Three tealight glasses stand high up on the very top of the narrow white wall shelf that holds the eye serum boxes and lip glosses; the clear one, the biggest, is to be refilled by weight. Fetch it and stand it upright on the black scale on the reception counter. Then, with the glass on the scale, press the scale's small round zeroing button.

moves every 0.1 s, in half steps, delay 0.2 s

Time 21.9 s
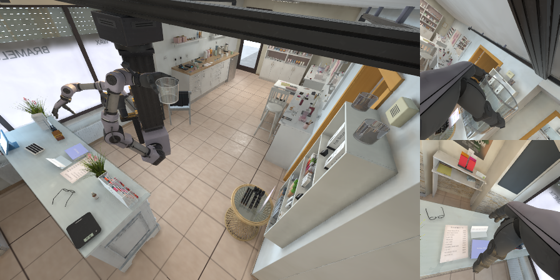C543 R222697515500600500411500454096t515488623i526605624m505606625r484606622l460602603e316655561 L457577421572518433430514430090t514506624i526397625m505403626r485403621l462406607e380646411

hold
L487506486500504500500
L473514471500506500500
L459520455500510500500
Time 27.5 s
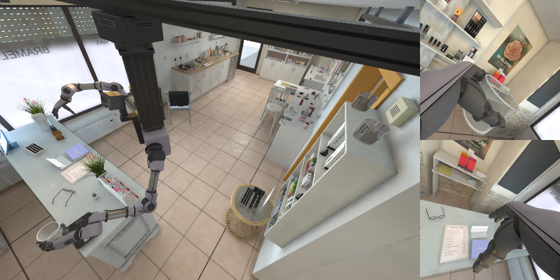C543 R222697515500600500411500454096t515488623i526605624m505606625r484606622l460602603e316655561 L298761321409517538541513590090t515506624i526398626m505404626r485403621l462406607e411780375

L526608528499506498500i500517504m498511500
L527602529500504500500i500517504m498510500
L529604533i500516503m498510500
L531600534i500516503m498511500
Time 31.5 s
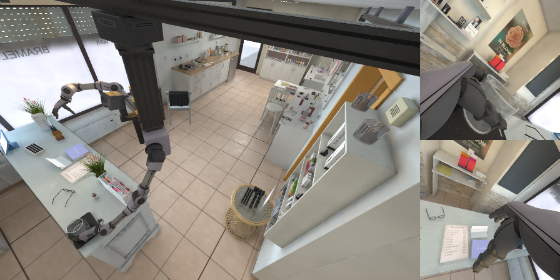C543 R222697515500600500411500454096t515488623i526605624m505606625r484606622l460602603e316655561 L280828349409509542542513590094t516509624i526398626m505403627r485402621l462405607e388785391

Lt500508497i502485493m500489498r499489498l498489494
Lt500505498i501490495m500491498l498490495
Li501496498m500496498
Li500499499l499495497
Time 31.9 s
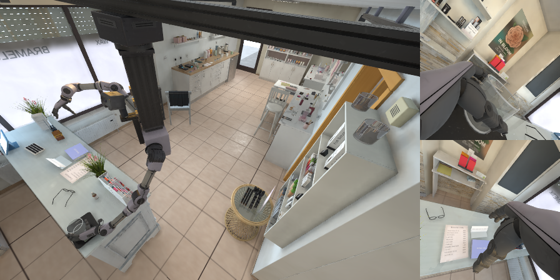C543 R222697515500600500411500454096t515488623i526605624m505606625r484606622l460602603e316655561 L280828349410509542542513590096t515515622i526389622m505393625r484392621l461400604e388785391

Li500500499m500499499l500499499
Li500501500
L502500499i500499499
L516498492t500503498i501491496m500496498r500497498l499496498
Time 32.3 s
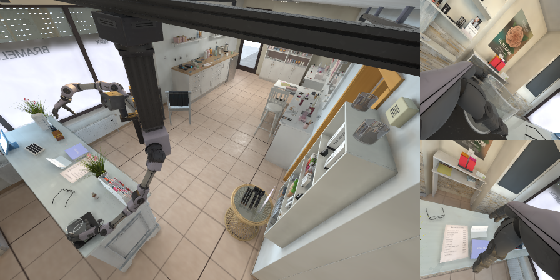C543 R222697515500600500411500454096t515488623i526605624m505606625r484606622l460602603e316655561 L280828349409509542542513590096t515516621i526392623m505390624r484390620l460395601e388785391

L534494484t500507496i501488493m500493495r499493496l498493495
L554492475499500498500t500509495i501491494m500491494r499491494l498492494
L564488472496502497500t500507497i501493495
L562490478489506490500
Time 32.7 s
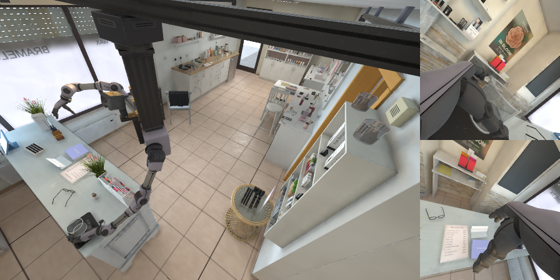C543 R222697515500600500411500454096t515488623i526605624m505606625r484606622l460602603e316655561 L284827347410509542543513590096t515521619i527386621m505385620r483385617l458390598e392787391

L553492486480510481500i500497497
L541492494476514476500i500500499
L535494499475514474500
L532494498475514474500
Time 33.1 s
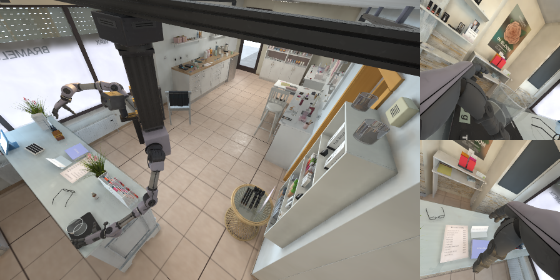C543 R222697515500600500411500454096t515488623i526605624m505606625r484606622l460602603e316655561 L297826343413522545549517586096t515526617i527381616m505380617r483380613l458386595e407791390

L531496501475514474500
L531498501475514474500
L531498501473514475500
L531498501473514475500
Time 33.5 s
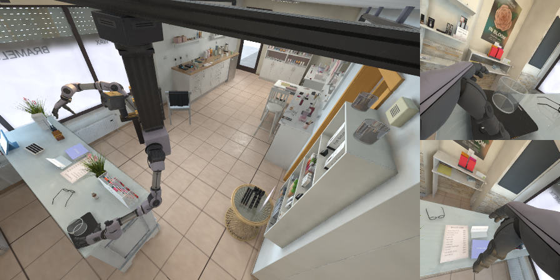C543 R222697515500600500411500454096t515488623i526605624m505606625r484606622l460602603e316655561 L304826343425546547561521576096t515526617i527382616m505380617r483380613l458386595e415792390

L529498502475514474500
L529498502475514474500
L529498502475514474500
L529498502475514474500
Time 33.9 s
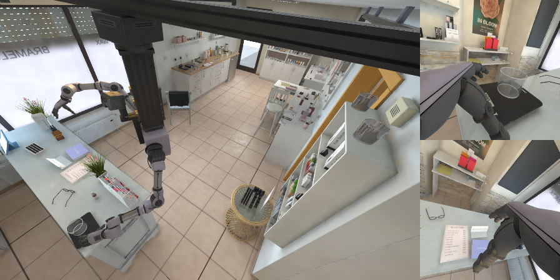C543 R222697515500600500411500454096t515488623i526605624m505606625r484606622l460602603e316655561 L311826343440567543572522566096t515526617i527382616m505380617r483380613l458386595e420792390

L529500504475514474500
L529498504473514475500
L530498504475514474500
L530500504474516472500
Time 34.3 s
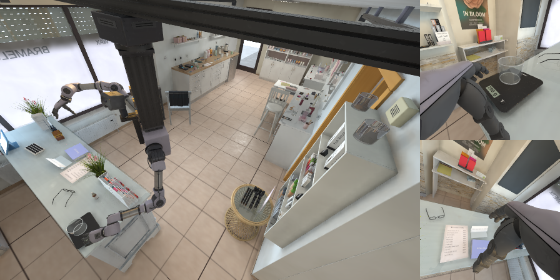C543 R222697515500600500411500454096t515488623i526605624m505606625r484606622l460602603e316655561 L318827344458584534582518554096t515526617i527382616m505380617r483380613l458386595e423792389

L528500503475516474500
L524500504478512477500
L521500503482510480500
L517502503486508484500
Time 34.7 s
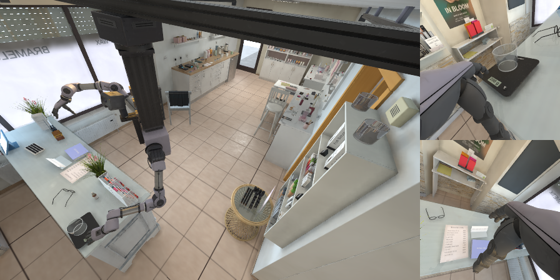C543 R222697515500600500411500454096t515488623i526605624m505606625r484606622l460602603e316655561 L326827344480596519590510541096t515526617i527382616m505380617r483380613l458386595e423793391

L512500501489506490500
L507500501
L503500501499502498500
hold
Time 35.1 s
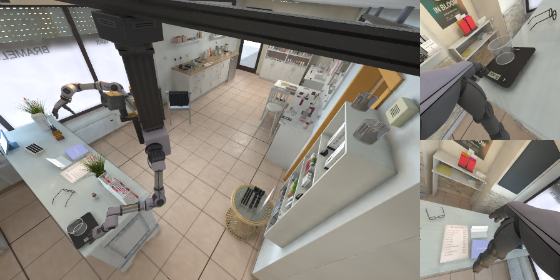C543 R222697515500600500411500454096t515488623i526605624m505606625r484606622l460602603e316655561 L329827344489599513593506537096t515526617i527382616m505380617r483380613l458386595e423793392

hold
hold
Lt512488505i500496498m500498500
Lt546462504i501489494m500493499r500495499l500499499
Lt562428488i502483488m500477493r499488495l499497497
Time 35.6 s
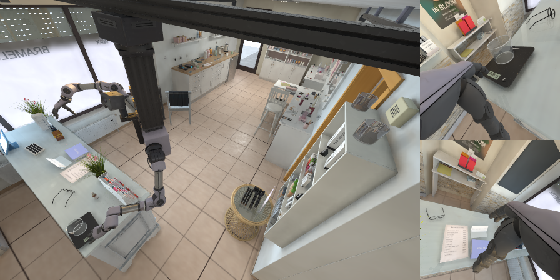C543 R222697515500600500411500454096t515488623i526605624m505606625r484606622l460602603e316655561 L329827344489599513593505537096t515526617i527382616m505380617r483380613l458386595e423793392

Lt546405465i502480484m500471487r498480488l499495495
Lt504408454r498481486l498493493
Lt481440468i501493493m500491493
Lt478472486i500497497m500496496r500497497l500498498
